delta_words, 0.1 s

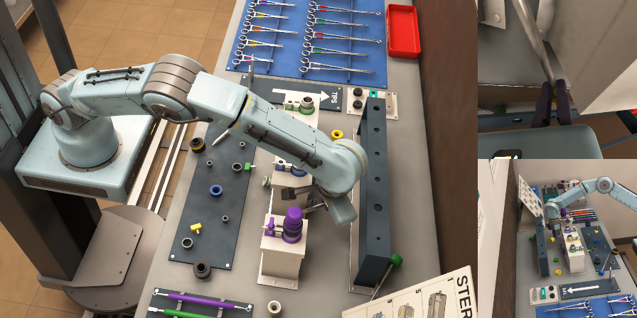R 193 854 577, 4 97 25, -37 -22 90, 8. Base. Camera 917, 0 77 63, 100 0 0

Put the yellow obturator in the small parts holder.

R left 5 up 39 near 8 tipnear 3 cw 7 tipleft 1 close 8 B500500500
